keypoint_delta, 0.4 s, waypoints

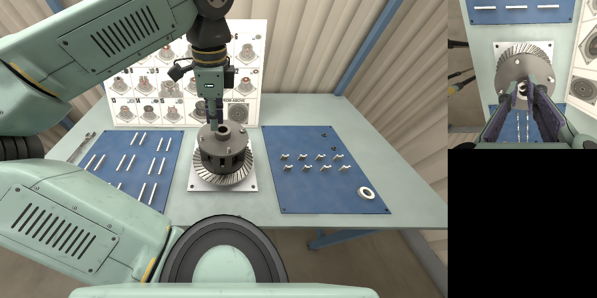R -25 257 312, 1 100 1, 3 -1 100, 16. Base. Head 0 50. Camera 459, 0 77 64, 100 0 0

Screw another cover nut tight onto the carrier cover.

R461517492503501504494501490 B500500500
